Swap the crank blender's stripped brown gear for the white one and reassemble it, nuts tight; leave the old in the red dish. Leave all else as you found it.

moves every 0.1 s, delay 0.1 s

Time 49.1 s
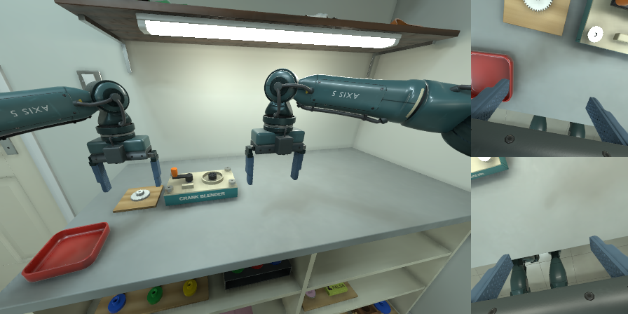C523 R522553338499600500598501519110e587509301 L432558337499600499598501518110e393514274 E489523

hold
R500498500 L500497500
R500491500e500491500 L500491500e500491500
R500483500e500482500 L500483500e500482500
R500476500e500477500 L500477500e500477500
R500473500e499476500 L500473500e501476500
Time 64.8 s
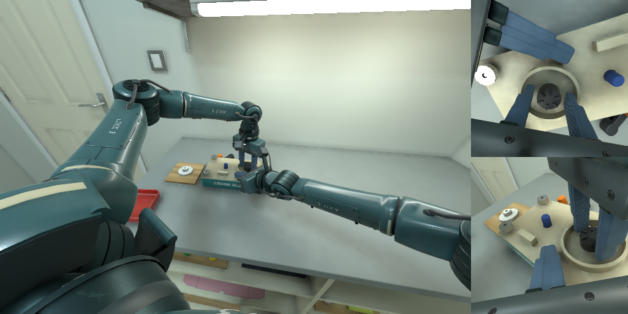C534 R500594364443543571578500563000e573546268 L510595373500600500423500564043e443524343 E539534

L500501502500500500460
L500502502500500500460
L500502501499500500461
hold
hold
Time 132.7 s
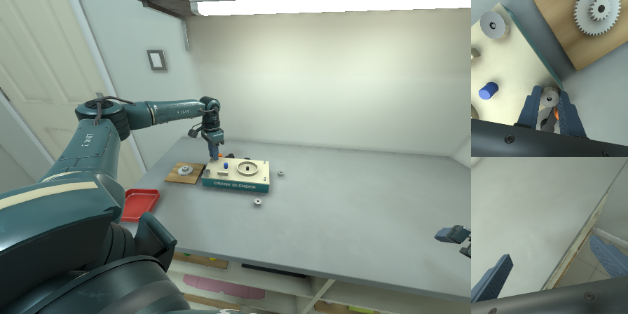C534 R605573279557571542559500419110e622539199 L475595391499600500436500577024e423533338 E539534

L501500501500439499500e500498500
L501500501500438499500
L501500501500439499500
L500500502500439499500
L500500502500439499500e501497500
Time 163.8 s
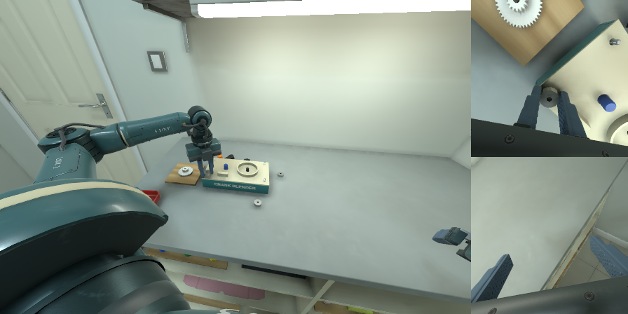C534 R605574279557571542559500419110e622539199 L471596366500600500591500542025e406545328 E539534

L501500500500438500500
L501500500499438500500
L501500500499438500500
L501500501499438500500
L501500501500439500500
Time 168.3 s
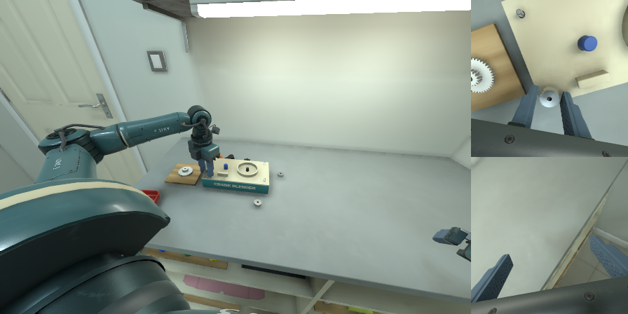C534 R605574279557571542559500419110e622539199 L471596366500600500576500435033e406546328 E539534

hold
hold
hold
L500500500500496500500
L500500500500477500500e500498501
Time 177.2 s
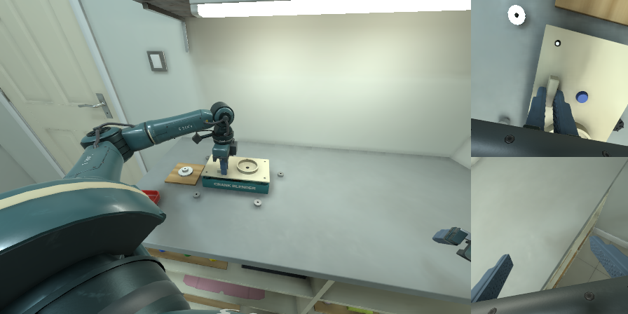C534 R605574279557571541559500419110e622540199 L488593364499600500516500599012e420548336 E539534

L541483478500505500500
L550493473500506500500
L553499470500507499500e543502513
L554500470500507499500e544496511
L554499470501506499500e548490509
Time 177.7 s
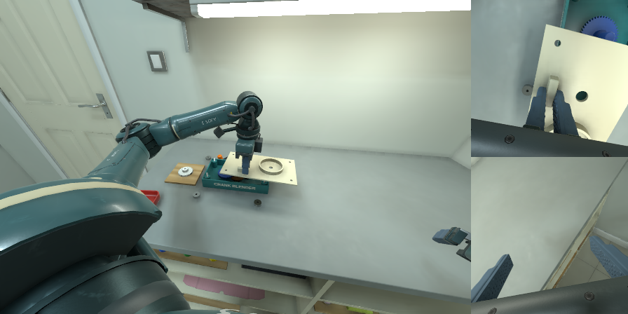C534 R605575279557571541559500419110e622540199 L509584352499600499526501597012e438548343 E539534

Re500499501 L554499470501506499500e550492506
L554498470500507499500e550492502
L552501471500507499500e550489498
L544509475500505499500e541495496
L535519481500504499500
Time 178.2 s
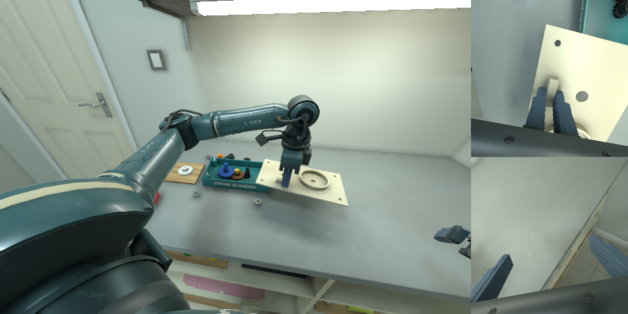C534 R605574279557571541559500419110e622539199 L537583336499600500538501593012e465543345 E539534

L521537489
L509547496500501499500
L502544499
L500534500
L500521500
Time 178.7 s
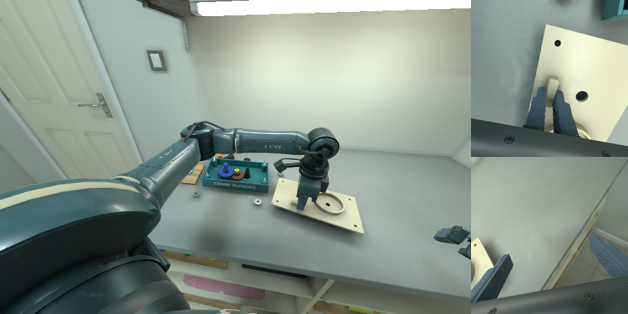C534 R605574279557571542559500419110e622539199 L548601330499600499541501591012e474550343 E539534

L500512500
hold
L499501500
hold
hold
L500501500500500500515
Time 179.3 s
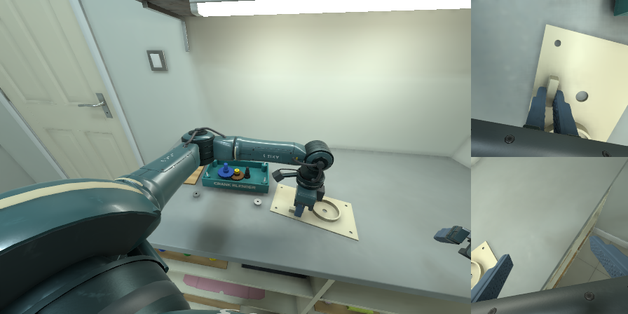C534 R605574279557571542559500419110e622539199 L548607330500600500541500591012e473553343 E539534

hold
hold
hold
hold
hold
L500493500
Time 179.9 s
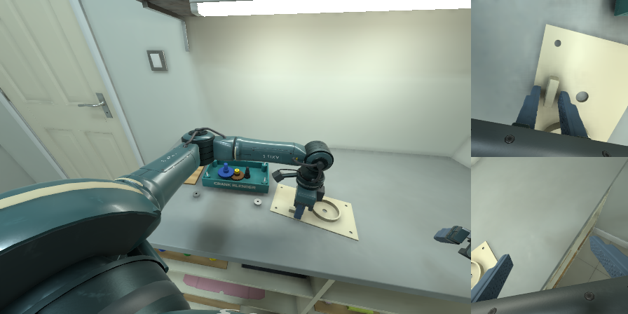C534 R605574279557571542559500419110e622539199 L548608330500600500541500591027e474553343 E539534

L500479500
L498466502
L494459505
L486464512500498500505
L476475521500496500500
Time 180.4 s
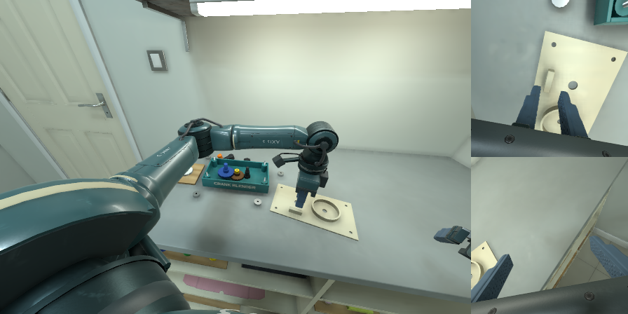C534 R605574279557571542559500419110e622539199 L546593332500600500541500591027e473547343 E539534

L466488530500495500500
L461496535500494500500
L458500537500494500500
L457501538500494500500
L458500537500494500500
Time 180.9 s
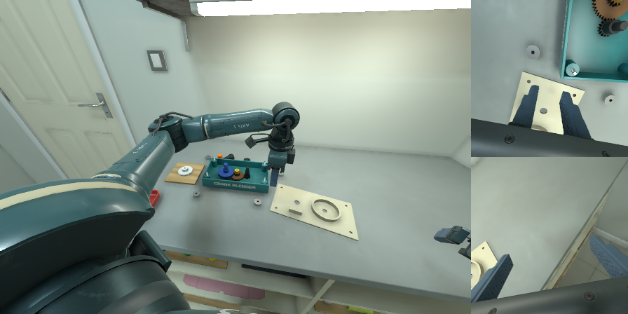C534 R605574279557571542559500419110e622539199 L529589347501600500532500595032e455545345 E539534

L458500538500493500500
L458500538500493501500
L458501537500494501500
L463502532500495500500
L473503524500496500500e483496495
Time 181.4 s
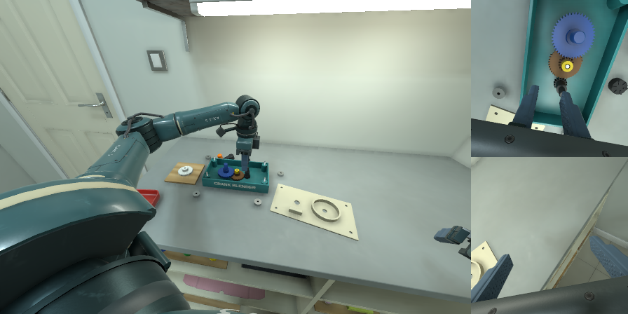C534 R605574279557571542559500419110e622539199 L505589369500600500520500598032e437545343 E539534

L484503515500497500500
L494502506
hold
hold
hold
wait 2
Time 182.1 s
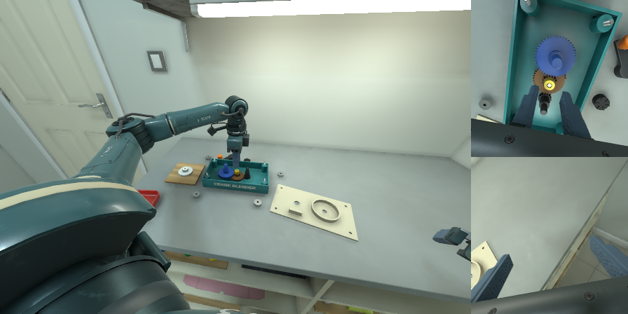C534 R605574279557571542559500419110e622539199 L499591374501600500517500599032e432544342 E539534

L501500500
hold
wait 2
L500512500
L500523500
L499525500
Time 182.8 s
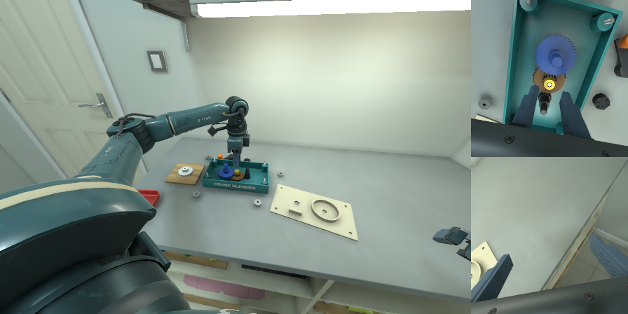C534 R605574279557571542559500419110e622539199 L499592374501600500517500599032e432545342 E539534

L500519500
L500510499
hold
L500500500
L500500500501500501469
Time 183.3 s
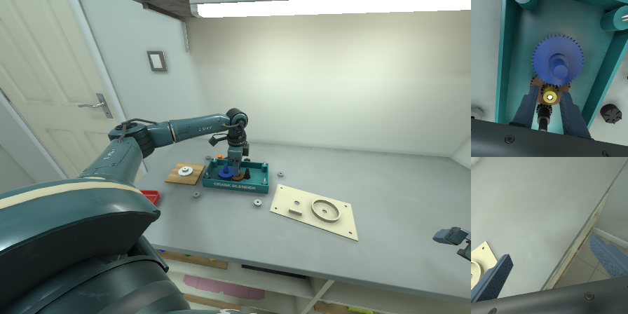C534 R605574279557571542559500419110e622539199 L499600374501600500517500599032e431548341 E539534

hold
L500500500500500500500
hold
hold
hold
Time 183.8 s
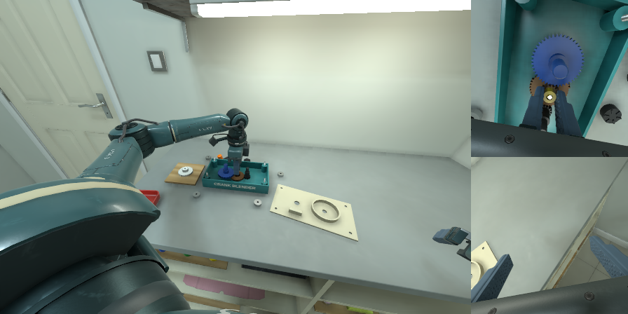C534 R605574279557571542559500419110e622539199 L499600374500600500517500599017e432548341 E539534

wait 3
L499500501
hold
hold
L500500500
L500498500
L500486499
L500473496
L501470484
L503474471
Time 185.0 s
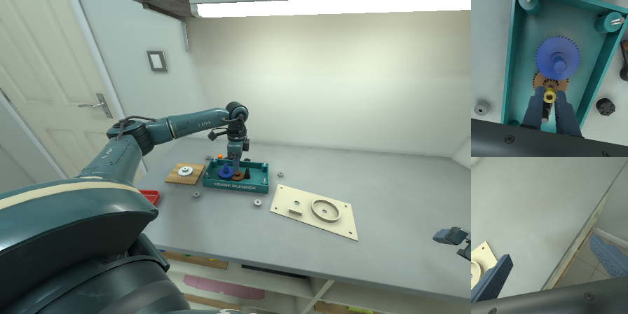C534 R605574279557571542559500419110e622539199 L499593373500600500517500599017e431546341 E539534

L504485457
L505495447
L504507447
L504516456
L503531471
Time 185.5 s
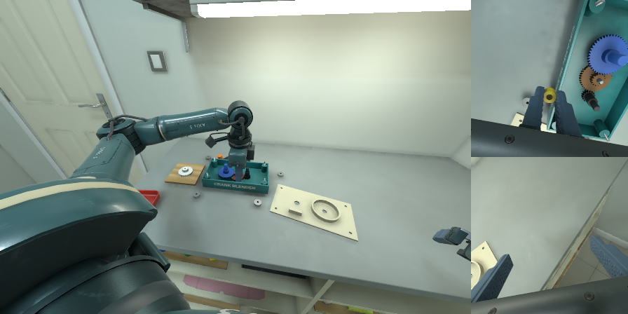C534 R605574279557571542559500419110e622539199 L501590349500600501517499599017e427545340 E539534

L502542485
L500541494
L500531498
L500520500
L500512501e501501500
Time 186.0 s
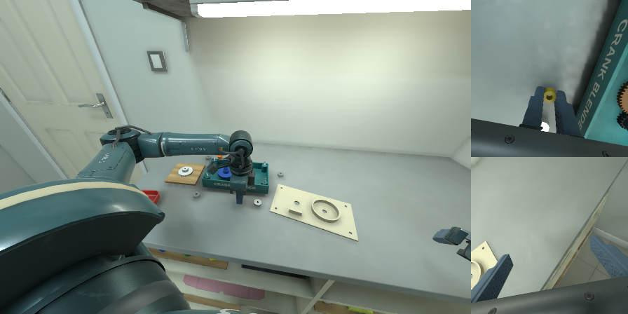C534 R605574279557571542559500419110e622539199 L501607343500600500517500599017e426550339 E539534

L500506501e499499500
Le500499500
hold
hold
L500501500500500500512
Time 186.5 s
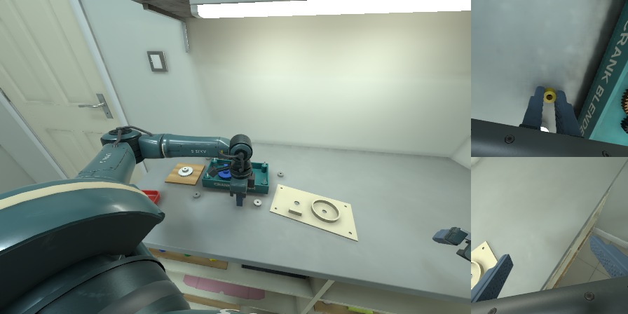C534 R605574279557571542559500419110e622539199 L502609343500600500517500599017e427551339 E539534

L500500500
hold
L500497500
L500487500
L500474501
